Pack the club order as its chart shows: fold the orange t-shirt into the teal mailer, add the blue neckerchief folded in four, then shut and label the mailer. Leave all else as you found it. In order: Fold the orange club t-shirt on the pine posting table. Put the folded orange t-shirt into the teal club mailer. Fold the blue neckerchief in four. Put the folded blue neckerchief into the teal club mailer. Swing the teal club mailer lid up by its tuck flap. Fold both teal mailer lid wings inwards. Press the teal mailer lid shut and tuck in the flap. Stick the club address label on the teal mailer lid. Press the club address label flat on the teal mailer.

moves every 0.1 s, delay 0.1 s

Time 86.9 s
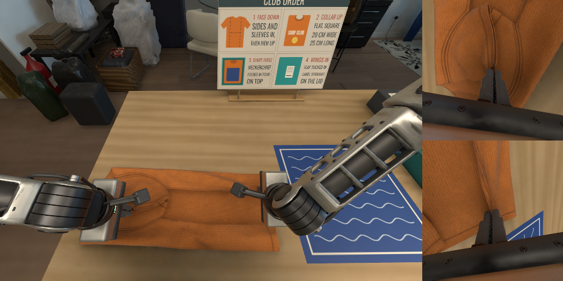C550 R533622307500585553500447585002e584530303 L447620292500595530500530405002e380539273 E500550

L500500492495500500500
L500500491494500500500
L500501492495500500500
L500501495497500500500
hold
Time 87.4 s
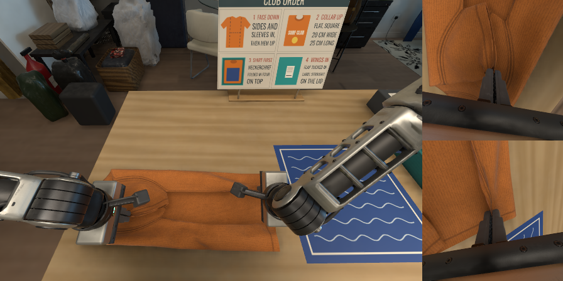C550 R533622307500585553500447585002e584530303 L447620289500598522500522402002e380539273 E500550

hold
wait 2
R500499502500500500510 L500499499498500500510
R500498504500500500518e507503498 L500499497496500500518
R500498505e510504496 L500500497496500500500
R501497503499500500500e509503496 L500499497495500500500
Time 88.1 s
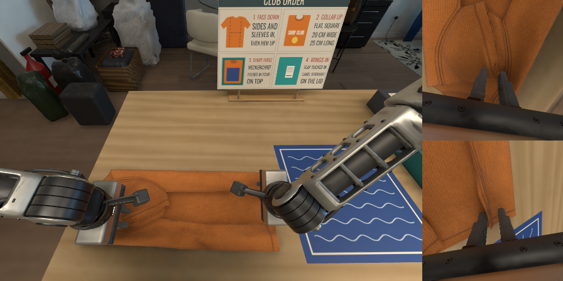C550 R533621308500585553500447585020e585530302 L447619288500598518500518402020e380538273 E500550

R500494498496500500500e509498496 L500495495493500500500
R500492493493500500504e510494495 L500492494492500500504e500495500
R500492490492500500500e510494495 L500490493491500500500e500492501
R500491489491500500500e510493494 L500489493491500500500e499490501
R500487493489500500500e513490492 L500486496492500500500e500490501
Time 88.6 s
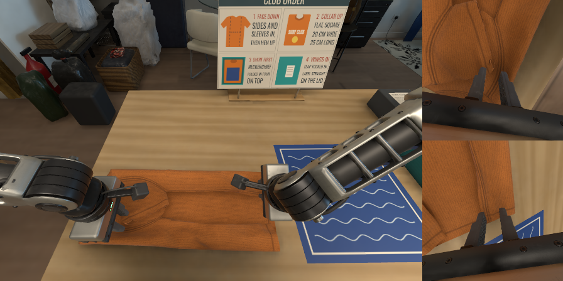C550 R533618306500589545500455589024e590529300 L447616285500600505500505400024e380535274 E500550

R500485496488500500504e513489491 L500484500492500500504
R500484497488500500500e511486492 L500483502492500500500
R500483497488500500500 L500484502492500500500
R500483496488500500500 L500484502492500500500
R500484496489500500500 L500485502493500500500
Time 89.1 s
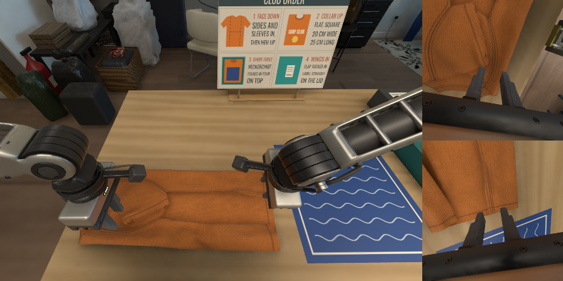C550 R533609303500597525500475597028e596522295 L447607284500599489500489401028e380530274 E500550

R499490498493500500500 L500490501496500500500
L500497500499500500503
hold
hold
hold
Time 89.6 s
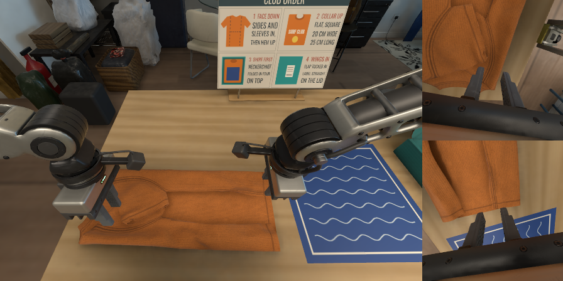C550 R533605302500599515500485599028e597518294 L447603285500599483500483401031e380528275 E500550

hold
R500501494499493500503 L509500506501507499500
R500501489498486499500 L517501513502514499500
R501501489497484499500 L520501515503516499500
R500501489497484499500 L520501515503516499500
R500501488498484499500e499496500 L520501514503516498500
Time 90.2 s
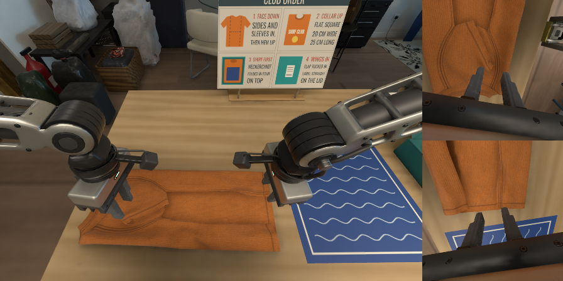C550 R533605299499599512483488598031e598518294 L452603289499599486484486402031e386528282 E500550

R500502488498484499500e497495501 L521501514503516498500
R500501488497484499500 L520501515504516499500
R500501488497484499500 L520500515504516499503
R500502488498484499500 L520500515503516498500e520497515
R500502488498484498503e499504502 L520501515503516498500e518496515
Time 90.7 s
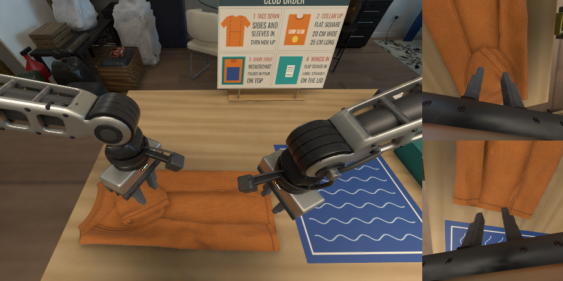C550 R533606292498600507454493588031e597516294 L464604297498600493454492411034e397527293 E500550

R500501488497484498500 L520501515503516498500
R500501488497484499500 L520501514503516498500
R500501488498484499500 L520501514503516499500
R500501489498484499500 L522501514503516499500
R501503492498485500500e502506500 L528503511502514500500
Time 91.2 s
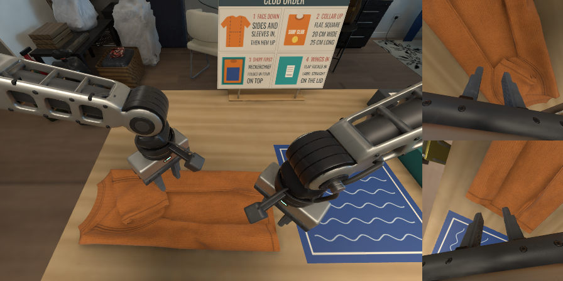C550 R533607285500600502429498570034e595517295 L475604305499600498429498430034e407527300 E500550

R501505496500487501500e507513498 L534506507501513501500
R502506498501488502500e508513496 L537507506500513501500
R501506498500488502500e508511496 L537507506499513501500
R501506497500487502500e508513495 L536507506499513501500
R501506497501487501500e506511497 L537508506500513501500
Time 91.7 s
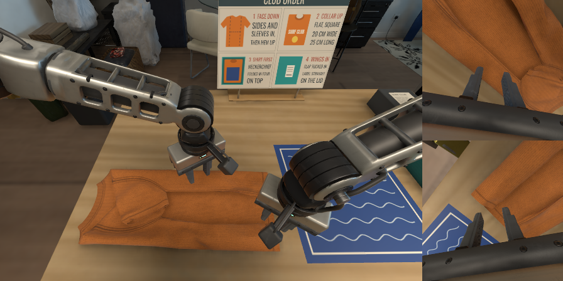C550 R533609283498600501413498549034e598522294 L493607310497600499413497451034e426530307 E500550

R501506497501487501500 L537508505500512501500
R501506497500487502500e507507496 L537507505500512501500
R501506497500487502500e510512494 L537507506500513502500
R501506498501488502500e506511495 L537508506500513502500
R501506498501488502500e506509495 L536508506499513501500
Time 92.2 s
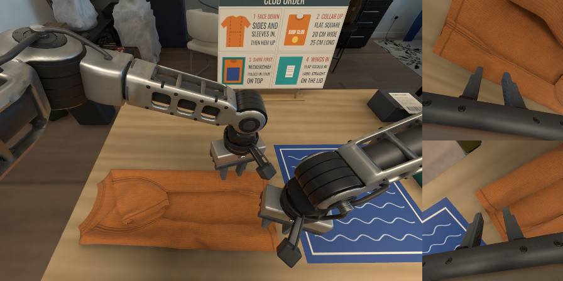C550 R534613281494600501403494525034e602528292 L514612313494600500404494474034e449534309 E500550

R501505497501487501500 L536507507500513501500
R501505497501487501500 L537507506500513501500
R501505497500488502500 L535506506500512501500
R501504498500493501500e506506495 L521504504500507500500
R501501499500498500500e504507496
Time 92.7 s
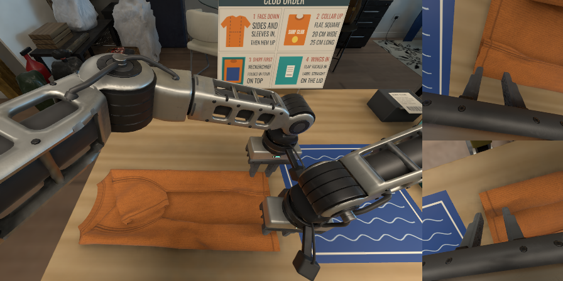C550 R534615280492600501400492504034e604530290 L532615316491600500400491496034e471540303 E500550

R500500500e500503499 L500500501
hold
hold
hold
hold
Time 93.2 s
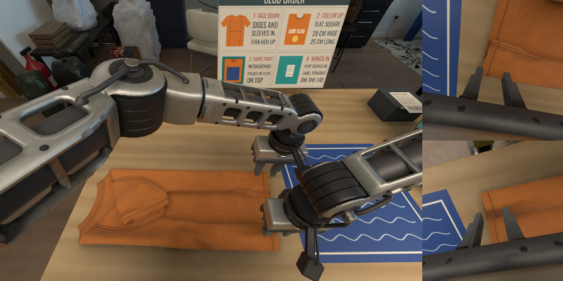C550 R535616280491600500400491500034e605532289 L536616317491600500400491500034e472541303 E500550

R500506500 L500506500
R500512500e501514498 L500512500
R500514500e502519496 L501515500
R500514500 L501514500
R500510500 L500510500
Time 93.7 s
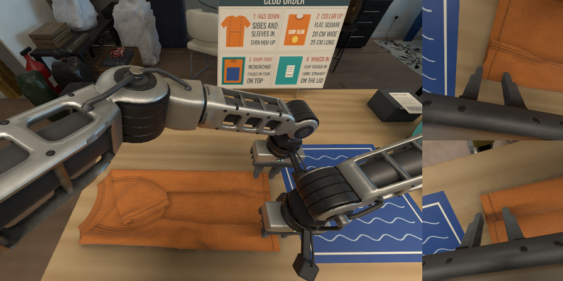C550 R535620280491600500400491500034e605537289 L536620317492600500400492500034e473543302 E500550

R500506501 L500506500
R500504500 L500504500
R500504499 L500504500
R500504500 L500504501
R500504500 L500504500
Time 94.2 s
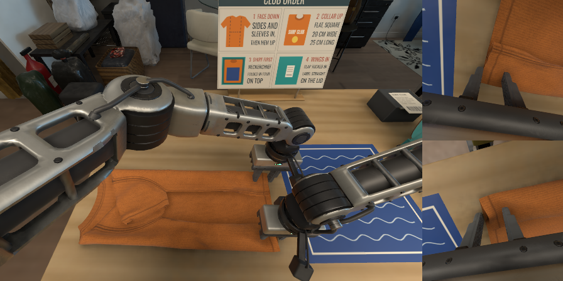C550 R535624280491600500400491500034e605540289 L536624317492600500400492500034e474546301 E500550

R500503500
hold
hold
L499503500
R500502500500500500495 L499503500500500501496
R499502500 L498503500
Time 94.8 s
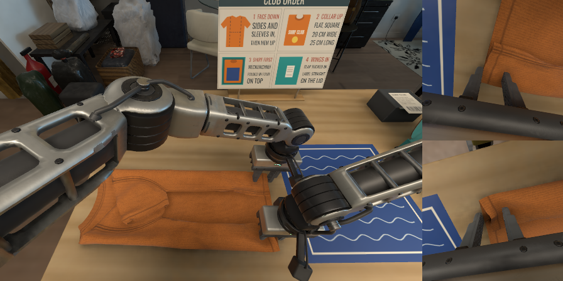C550 R535625280491600501400491500034e605540289 L536624317492600500400492500032e474546301 E500550

R498502500499500500490 L497503500500500501495
R498502500 L496503500
R498502500500500499495 L496503501500500500495
R498502500 L496503501
R498502500500500500495 L496502501500500501494
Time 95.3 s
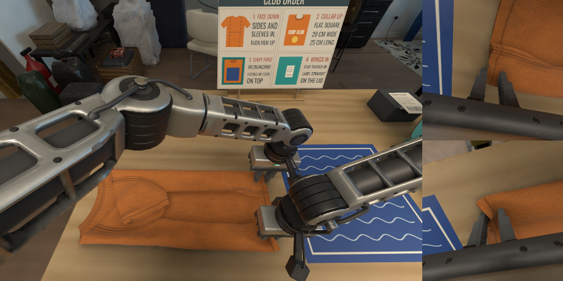C550 R533625280491600501400491500019e604540290 L535624317492600500400492500020e473546301 E500550

R498502500 L496502500
R498502500500500500495 L496502500500500501496e499497501
R497502500 L496502500
R498502500499500499497 L496502500500500500497
R498502500 L496502500
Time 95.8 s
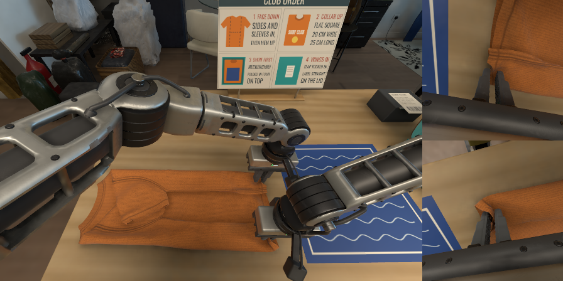C550 R532625280491600501400491499005e603541290 L534625317491600501400491500005e472545302 E500550

R497502501500500500500 L496501501500500501495
R497502501 L497501500
R498502500 L498502500
hold
hold
hold
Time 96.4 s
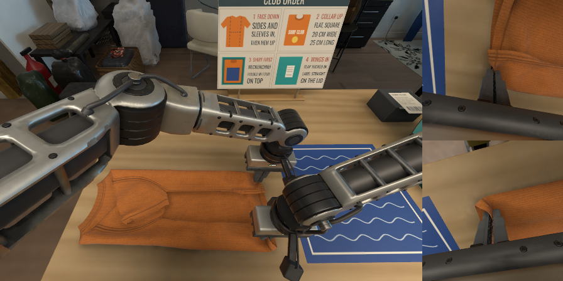C550 R531624280491600501400491500005e601541291 L533625317491600501400491500002e471545302 E500550

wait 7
R500498500499500499500 L499497500498499499500
R501494500498500499500 L500493500
R502491500497500499495 L502492500498500499500
R503490500497500499500 L503491500497500499500
R505487500497500497500 L505487500497500497500
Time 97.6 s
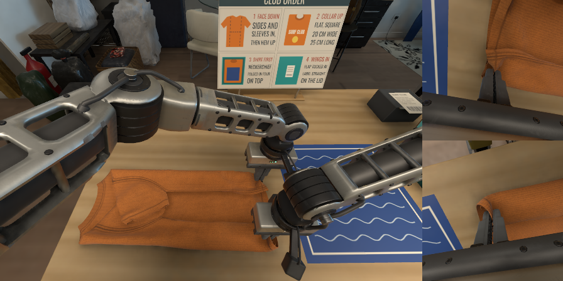C550 R532621279493600497400493500003e601539292 L533622317492600498400492500002e470544303 E500550

R508484500497500496500 L508484500497500496500
R509483500497500496500 L509483500497500496500
R510484500497500495500 L509483500497500496500
R507483501496499496500 L507483500496500496500
R504482501496500497500 L505482501496500496500
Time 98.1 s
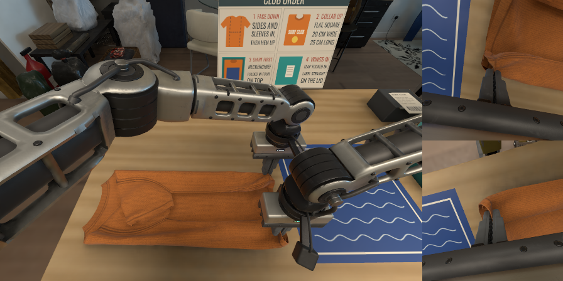C550 R536613279500600492400500500003e603533291 L537613317500600492400500500002e470542304 E500550

R504481500496500496500 L504481501496500496500e498491503
R504481500496500496500 L504481500496500497500
R504482500496500497500e498485500 L504482500496500497500
R504482501496500497500e500487499 L504482500497500497500
R502481501e498487499 L501481500498500498500
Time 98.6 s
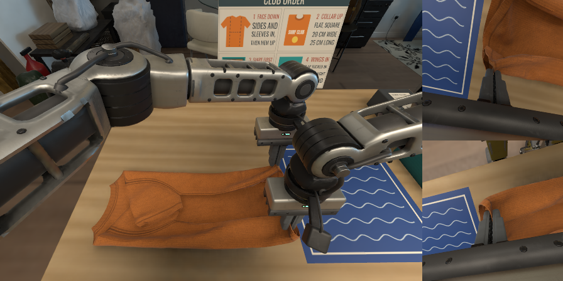C550 R538603280505599485400505500003e603525290 L539603317505599485400505500002e468538305 E500550

R499480500499500498500e499487500 L499480500498500498500
R498480500 L499480501
R499481500499500499500 L499481500
R499480500499500498500 L499480500500500499500
R499480500 L499480500499500498500
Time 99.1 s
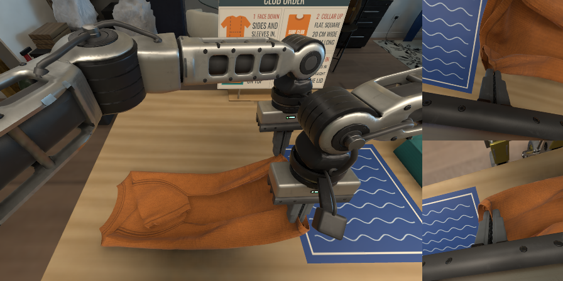C550 R538592280508598482400508499003e603519289 L539593317508598482400508499002e466533306 E500550

R498480501 L498480500
R499482501499500499500 L499481500
R499489500 L499489500500501499500
hold
R500500500
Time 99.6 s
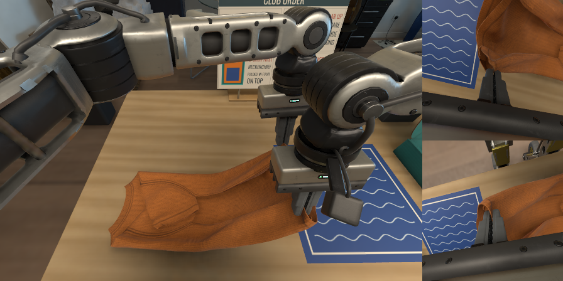C550 R537583280510598481401510499003e602514289 L539583317510598481401511500002e464529306 E500550

L501500500
hold
hold
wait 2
R506496501500501498500 L506496501499500499500
R512491501499501498500 L512491501499500498500
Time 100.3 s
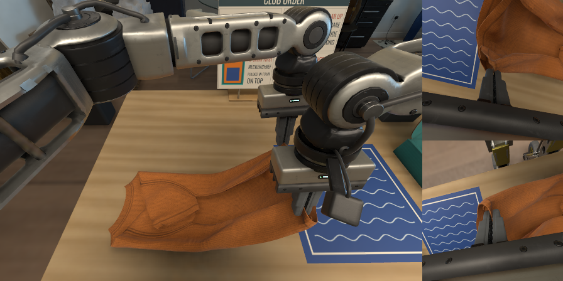C550 R537583280510598481401510499003e602514289 L539583317510598481401511500002e464529306 E500550

R515489501499500498500 L515489501499500498500
R513490501499500497500 L512490501499500498500
R499492501499500498500 L499492500
R485494501e485490511 L485494500e484493506
R479494500 L479494501500500500500
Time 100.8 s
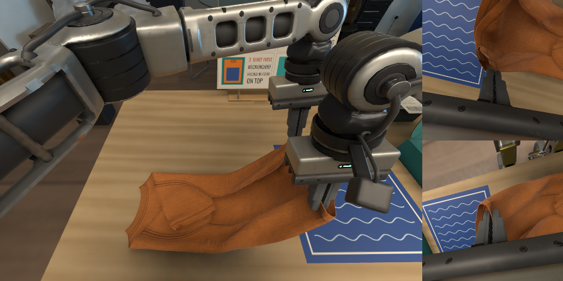C550 R543578280513597480401514500003e605512286 L544578318513597479401513500002e468527305 E500550

R479494500500500501500 L478494501500500501500
R480494500 L480495500
R479495501500500501500 L479495500
R476498500500500501500 L476498500500500501500
R474501500501500501500 L475501500
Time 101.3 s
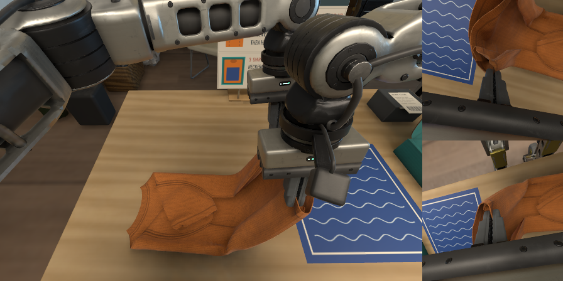C550 R531574281512597480401513500003e595508293 L532575318512597480401513500002e456525308 E500550

R474502500501500501500e474495513 L474502500500500501500
R474502501e474494511 L474502500501500501500
R474502500501500501500 L474502500e474498500
R474502500 L474502501e475496499
R475505500 L475505501500500501500e478501499
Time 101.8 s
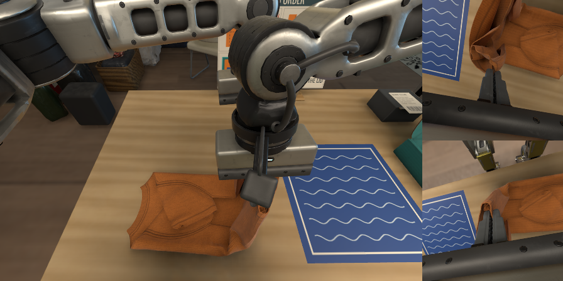C550 R516575281511598481401511500003e580506300 L518575318511598481401511500002e442525309 E500550

R475508500 L475508500e477503498
R476509501 L475509500e476503497
R476510501 L475509500e478507497
R476510500 L476509500e478506496
R476510500 L477510501
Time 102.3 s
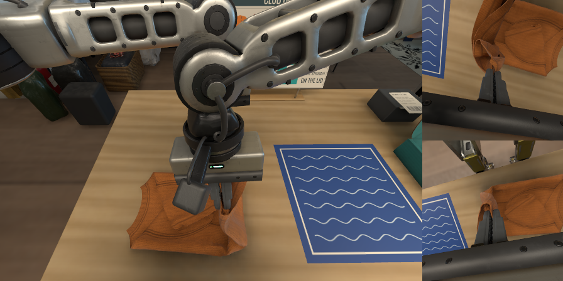C550 R502579281511598481401511500003e565508304 L504579318510598481401510500002e429526308 E500550

R479511500 L479511501
R482512500501500500500 L482513500
R484513500 L483514500501500499500
R484514500 L483514500
R483514500501500499500 L483514500
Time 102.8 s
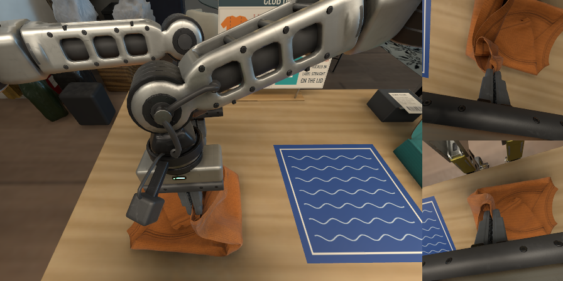C550 R491586281511598482401511500003e553512306 L492586318511598482401511500002e418530305 E500550

R483514500 L484514500
R483514500 L483514500501500499500
R484514500 L483514500
R484516500501500499500 L484516500501500499500
R485518500 L485518500
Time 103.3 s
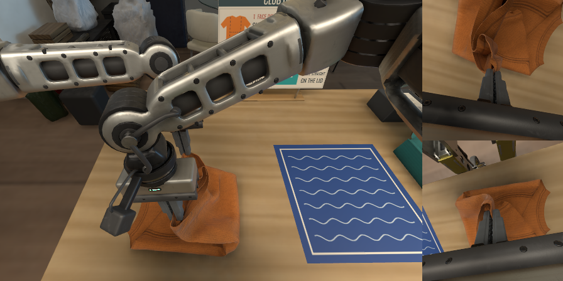C550 R482594281512598482401512500003e542517307 L483594318512598483401512500002e410534301 E500550

R485519500 L485519499e488504493
R485518500501499500500 L485518500501500499500
R485518500501499499500 L485518500
R485518500501500499500 L485518500501500499500
R488516500 L488516500
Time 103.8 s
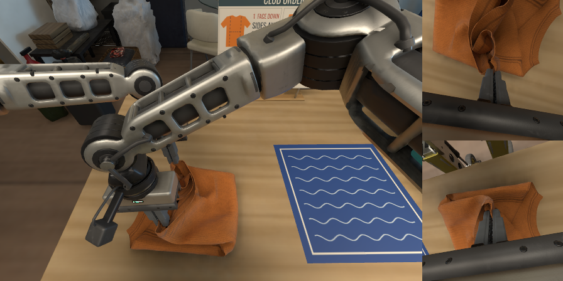C550 R473604281513598484401513499003e531524305 L474604318513598484401513500002e403538297 E500550

R490514500 L490514500
R491513500 L491513500
R491513499e494519498 L491513500e497503497
R491513500e496525498 L491513500e496504496
R491512500e497524497 L491512501
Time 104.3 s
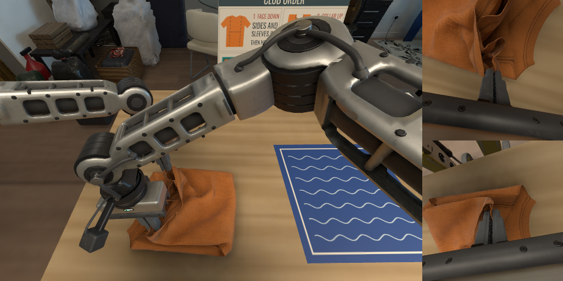C550 R467612281514598484401514500003e526532303 L469612318514598485401514500002e399541294 E500550

R494507500 L494507500
hold
L500500500
hold
hold
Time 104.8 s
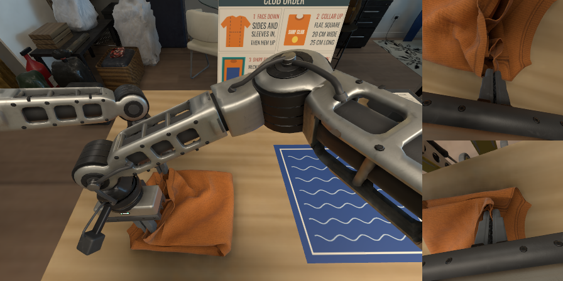C550 R465615281514598485401514500003e524538302 L466616318514598485401514500002e398542293 E500550

hold
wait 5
R500501500 L498501500
R499502500 L496502500
R498503500 L494502500
R498503500 L494502500
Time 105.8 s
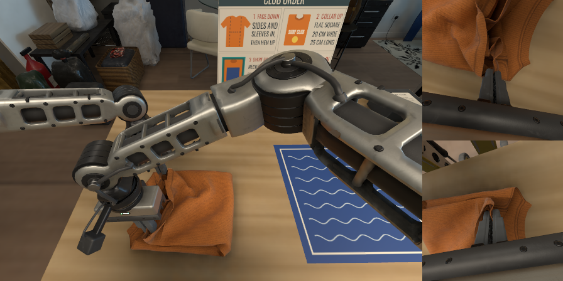C550 R465616281514598484401514500003e524538302 L465616318514598485401514500002e397543292 E500550

R499502500 L494503500
R499502500 L495503500
L497501500
hold
hold
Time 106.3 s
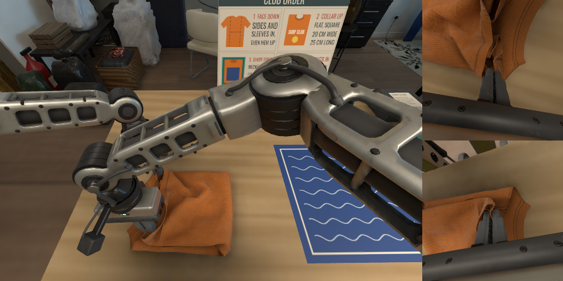C550 R464617281514598484401514500003e524539302 L462617318514598485401514500002e396543291 E500550

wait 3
R498500500500500501510 L498500500500500501510
R496500500500500502519 L496500500500500502520
R495500500500500502500 L495500500500500502500
R494500500500500502500 L494500500500500503500
R492498500500500504500 L491498500500500504500
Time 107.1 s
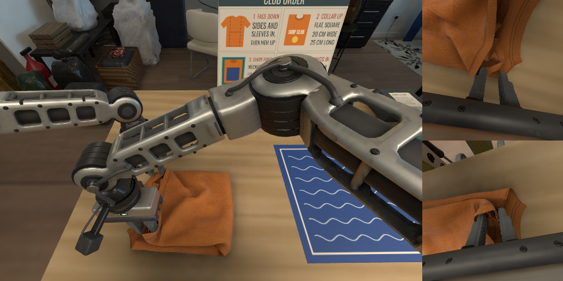C550 R462617281511598484401511500022e523539302 L461617318511598485401511500022e396542291 E500550

R489496500500500505500 L489497500500500505500
R488496500500500506500 L487496500500500506500
R487496500500500506500 L487496500500500506503
R487496500500500506500 L487496500500500506500
R488495500500500506504 L488495500500500506500
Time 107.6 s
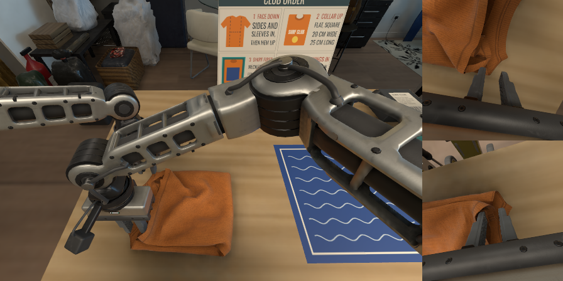C550 R456615281501599484400501500022e523539302 L454615318501599485400501500025e395540290 E500550

R496489499 L495489499
R504482500500500501504 L503482499500500501503
R507479500 L506479500
R507480500 L507479500
R507480500 L506480500e502488503
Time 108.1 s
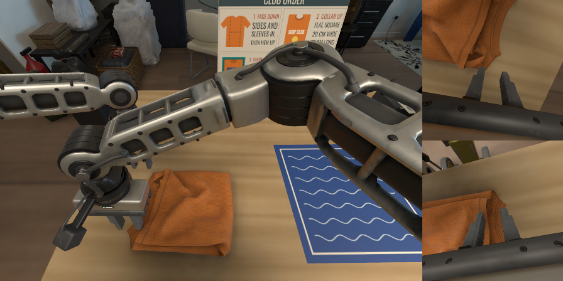C550 R456607281496599485400496500028e526536303 L454607318497599485400496500028e395537291 E500550

R507481500 L505481500
R504488500 L503488500
R501496500500500500503 L501496500499500500503
hold
hold
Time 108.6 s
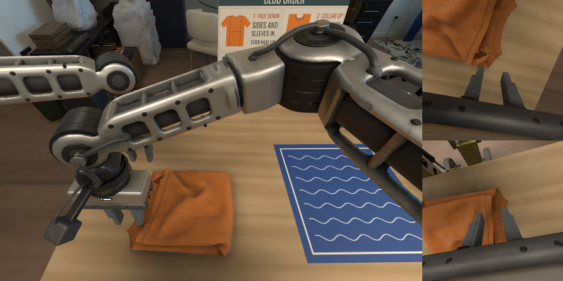C550 R458600281496599485400496500031e529531304 L455600318497599484400496500031e395533292 E500550

hold
hold
R514501500501500499504 L506504501501500500500
R529500499503500499509 L513507501502500499503
R535500499503500499500 L516508501503500499500
R534500499503500499505 L515508501503500499500
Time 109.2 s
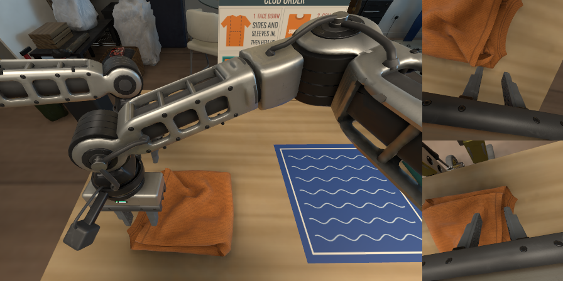C550 R466600281497599487400497499040e534530306 L459602318497599486400497500034e397534293 E500550

R533500499503500499500 L514508501502500499500
R534500499502500498505 L514508501502500498500
R534500499502500498500 L514508501502500498500
R533500499503500499500 L513508501502500499503
R528502499503500499503 L508509500
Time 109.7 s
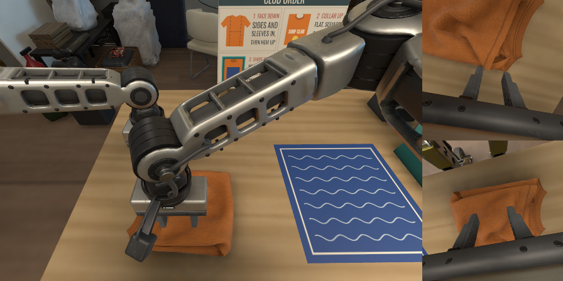C550 R485600280499600492400499499050e549526308 L467607319500600490400500500034e402537296 E500550

R522504498502500499505 L503511500
R519504498502500499500 L500512500
R519504499502500500503 L500512500
R520504499502500500500 L500512500
R520504499502500500500 L500512500
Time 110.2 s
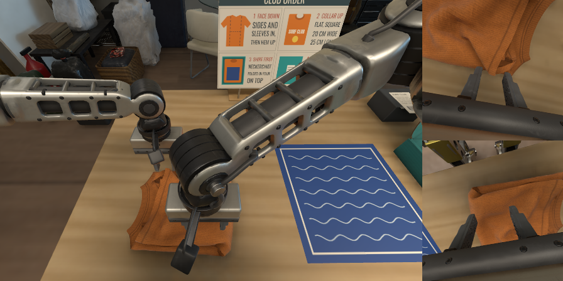C550 R496602279500600497400500500058e559524308 L468612319500600491400500500037e404540297 E500550

R519504499502500500500e514495498 L500512500
R518504499502500500500 L500511500
R511503499 L500507500
R504501499501500500503
R500500500500500499500 L499500500501500500497
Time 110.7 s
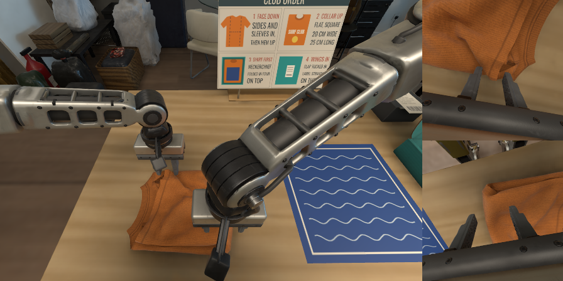C550 R505604279499600500400499500058e566523308 L468618319500600491400500500037e405543297 E500550

hold
hold
R500500499
hold
hold
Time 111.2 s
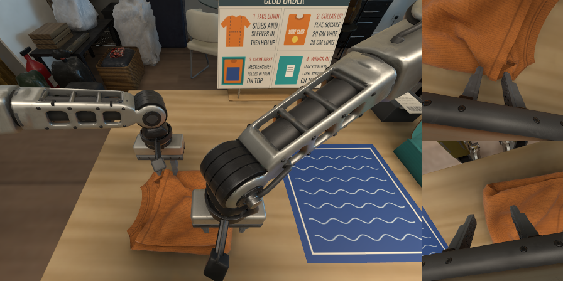C550 R505604279500600500400500500061e566523308 L468618319500600492400500500034e404543297 E500550

L500500500500500500503
L500500500500500500495
L499500500
L498500500499500500493
L498500500
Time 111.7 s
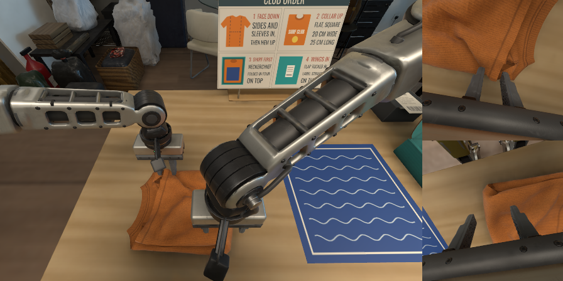C550 R505604279500600500400500500061e566523308 L468618319500600492400500500029e404543297 E500550

L498500500500500500493
L497500500
L497500500500500500494
L498500500
L498500500500500500495
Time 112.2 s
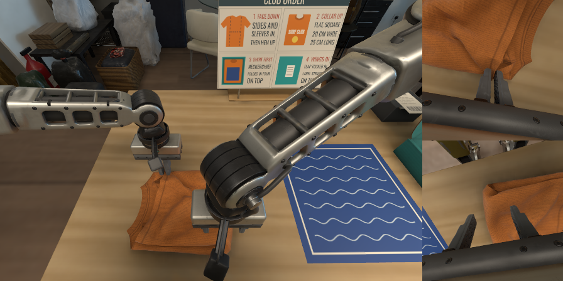C550 R505604279500600500400500500061e566523308 L467618319500600491400500500008e403543296 E500550

L497500500
hold
L499500500
L499500500500500499500
L496499500500500495500
